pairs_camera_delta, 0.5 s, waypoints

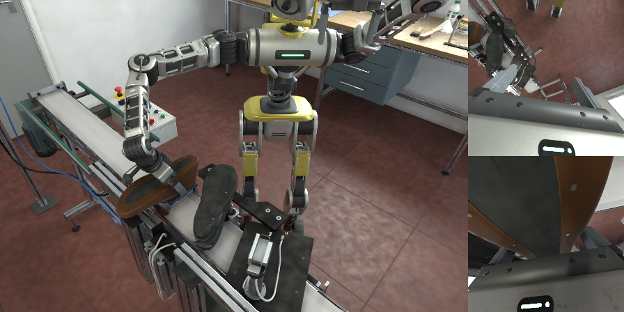R -205 84 1029, 27 51 82, -72 -46 52, 110. L 279 -294 797, -1 76 65, 100 -1 2, 110. Camera 842, 1 -76 -65

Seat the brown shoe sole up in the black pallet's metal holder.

R: position x=+0 y=-4 z=-3 grip=-41 | L: position x=+0 y=+0 z=+0
